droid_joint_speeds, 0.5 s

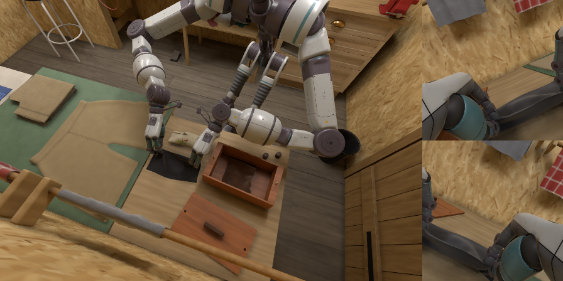R joints 83 49 -70 113 22 -42 63, 770 -72 839, 31 30 -90, 88 28 39, 0, tips 17 55 150, 32 63 154, 5 70 154. L joints 82 44 -75 124 0 -87 95, 715 97 838, 42 -6 -91, -88 -29 -38, 0, tips 22 -54 151, 30 -72 154, 6 -68 152. Torso joints 397. Camera 974 356 1690, -40 -27 -88, -59 81 2

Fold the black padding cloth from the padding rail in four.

[-0.01, 0.00, 0.00, 0.00, 0.00, 0.00, 0.00, 1.00, 0.000, 0.000, 0.000, 0.000, 0.000, 0.000, 0.000, 0.000, 0.000, 0.00, 0.00, 0.00, 0.00, 0.00, 0.00, 0.00, 1.00, 0.000, 0.000, 0.000, 0.000, 0.000, 0.000, 0.000, 0.000, 0.000, 0.000]
